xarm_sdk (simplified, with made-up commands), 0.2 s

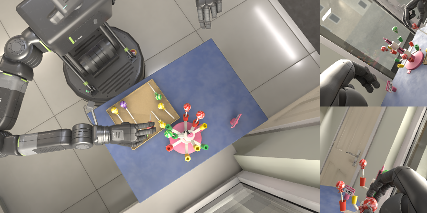R 571 -67 960, 32 67 -67, 58 43 70, 21, tips 15 29 124, 24 65 125, 6 65 125, -10 43 56, -22 42 51. L 445 307 1061, 48 -9 -87, -62 66 -41, 33, tips 15 -23 124, 24 -71 126, 6 -71 125, -10 -40 66, -21 -39 60. Camera 667 -87 1899, -13 10 -99, 67 74 -1
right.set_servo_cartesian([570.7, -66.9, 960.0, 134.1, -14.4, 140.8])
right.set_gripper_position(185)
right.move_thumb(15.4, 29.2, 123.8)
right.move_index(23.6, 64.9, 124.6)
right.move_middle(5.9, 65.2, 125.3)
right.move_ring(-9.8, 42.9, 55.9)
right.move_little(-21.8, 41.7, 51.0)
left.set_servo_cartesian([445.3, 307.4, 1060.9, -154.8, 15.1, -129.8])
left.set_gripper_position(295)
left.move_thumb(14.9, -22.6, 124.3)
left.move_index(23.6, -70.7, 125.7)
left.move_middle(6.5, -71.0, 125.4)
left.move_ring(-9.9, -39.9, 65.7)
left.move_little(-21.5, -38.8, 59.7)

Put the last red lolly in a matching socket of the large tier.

right.set_servo_cartesian([596.1, -80.3, 970.5, 127.8, -6.2, 140.4])
right.set_gripper_position(55)
right.move_thumb(16.4, 44.5, 119.1)
right.move_index(22.6, 58.4, 122.8)
right.move_middle(5.8, 56.2, 122.2)
right.move_ring(-10.3, 42.4, 55.9)
right.move_little(-21.1, 41.0, 51.2)
left.set_servo_cartesian([445.3, 307.4, 1061.1, -154.8, 15.1, -129.8])
left.set_gripper_position(296)
left.move_thumb(15.0, -22.2, 124.3)
left.move_index(23.6, -70.8, 125.7)
left.move_middle(6.5, -71.1, 125.4)
left.move_ring(-10.0, -40.6, 64.8)
left.move_little(-21.1, -39.2, 59.4)
